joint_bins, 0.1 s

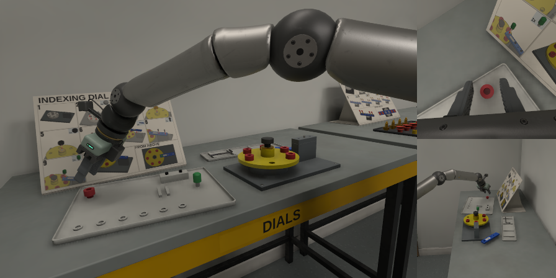R joints 43 66 -15 42 32 38 -28, 626 -620 69, 50 -37 -78, -59 -81 0, 40. Torso joints 499. Camera 587 10 260, -42 -88 -22, -89 44 -6

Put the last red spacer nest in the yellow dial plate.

128 128 129 130 128 126 127 93 128
